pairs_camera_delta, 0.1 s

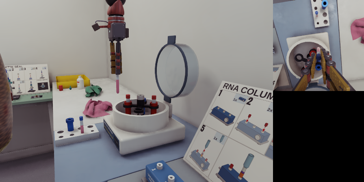R -80 -89 761, 0 97 25, -32 -23 92, 13. Base. Camera 1204, -1 -97 -24

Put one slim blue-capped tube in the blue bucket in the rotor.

position x=+54 y=-14 z=+13 rotation rx=+0.1 ry=+0.1 rz=-0.6 grip=-3 | base forward=+0 left=+0 turn_left=+0.0
